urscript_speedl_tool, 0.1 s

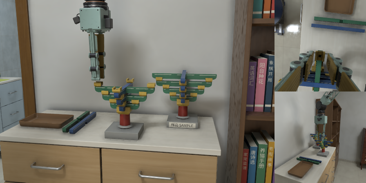R -153 139 1082, 0 100 1, 23 -1 97, 38. Camera 378, 0 19 98, 100 1 0

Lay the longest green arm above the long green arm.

speedl(in_tool([0.094, 0.024, -0.024, -0.02, -0.01, 0.64]), a=5)
rq_move(200)
